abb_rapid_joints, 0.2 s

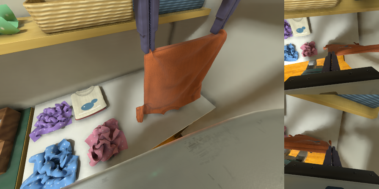R joints 150 57 -113 99 -68 115 28, 389 -368 1205, 12 -19 -98, 15 -97 20, 4. L joints 124 -5 -74 73 -65 102 96, 353 -117 1205, 10 -12 -99, 15 -98 14, 3. Torso joints 349. Base. Head -20 52. Camera 141 -26 1311, 58 -21 -79, -34 -94 0
T_ROB_R: MoveAbsJ [149.5,57.3,-112.6,99.1,-68.3,115.1,27.9], vmax, fine, tool0;
T_ROB_R: g_MoveTo 3.5;
T_ROB_L: MoveAbsJ [124.3,-5.1,-74.3,73.0,-65.0,101.9,95.7], vmax, fine, tool0;
T_ROB_L: g_MoveTo 3.3;
Set_torso [349.4];
Set_base [0.0,0.0,0.0];
Set_head [-19.9,52.1];

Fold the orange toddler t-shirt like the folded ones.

T_ROB_R: MoveAbsJ [158.3,53.7,-120.3,95.2,-64.0,115.2,24.3], vmax, fine, tool0;
T_ROB_R: g_MoveTo 0.4;
T_ROB_L: MoveAbsJ [129.5,-6.3,-75.2,68.0,-60.5,103.2,93.6], vmax, fine, tool0;
T_ROB_L: g_MoveTo 0.3;
